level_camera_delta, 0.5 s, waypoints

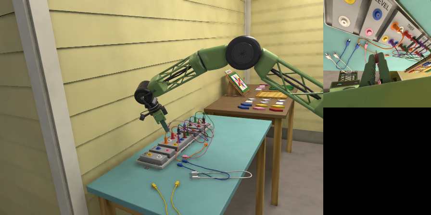R -5 430 1142, 37 90 22, -20 -15 97, 11. Base. Camera 1400, -2 26 97, 100 8 0

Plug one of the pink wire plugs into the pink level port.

R491563497490502470489 B500500500
